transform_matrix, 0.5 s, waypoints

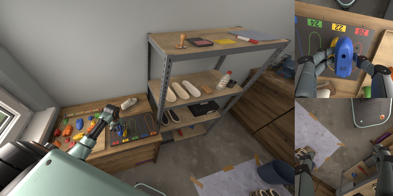R 182 -280 937, 1 -10 -99, 15 98 -10, 126, tips 0 -75 146, 12 74 147, -12 74 147. L 409 361 946, 0 0 -100, -68 74 0, 34, tips 0 25 145, 12 -25 147, -12 -26 147. Base. Camera 127 29 1680, 65 24 -72, 35 -94 0
right matrix: -0.989 0.149 0.010 0.182 0.147 0.984 -0.100 -0.280 -0.024 -0.098 -0.995 0.937; gripper: 0.126; thumb: 0.000 -0.075 0.146; index: 0.012 0.074 0.147; middle: -0.012 0.074 0.147
left matrix: -0.738 -0.675 -0.002 0.409 -0.675 0.738 -0.004 0.361 0.004 -0.002 -1.000 0.946; gripper: 0.034; thumb: 0.000 0.025 0.145; index: 0.012 -0.025 0.147; middle: -0.012 -0.026 0.147
base: 0.000 0.000 0.000

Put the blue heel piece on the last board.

right matrix: -0.988 0.151 0.012 0.181 0.149 0.984 -0.099 -0.280 -0.026 -0.097 -0.995 0.937
left matrix: -0.805 -0.593 0.000 0.492 -0.593 0.805 -0.003 0.253 0.002 -0.002 -1.000 0.936; gripper: 0.019; thumb: 0.000 0.006 0.138; index: 0.012 -0.010 0.142; middle: -0.012 -0.011 0.142
